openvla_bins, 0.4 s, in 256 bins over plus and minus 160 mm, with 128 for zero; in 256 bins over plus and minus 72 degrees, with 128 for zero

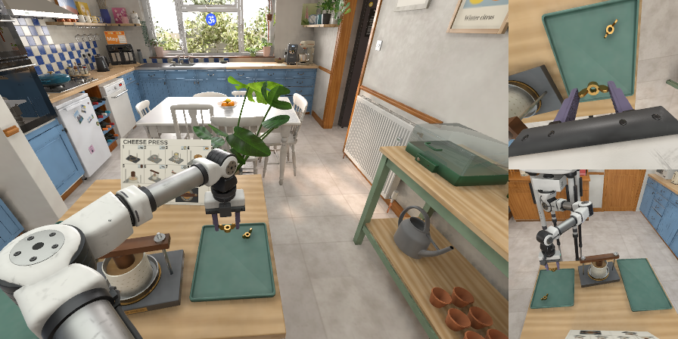R -84 173 693, 0 84 54, 99 -7 11, 52. Base. Camera 693, 0 -85 -53

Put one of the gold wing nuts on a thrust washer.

77 95 84 128 117 121 98 128 128 128
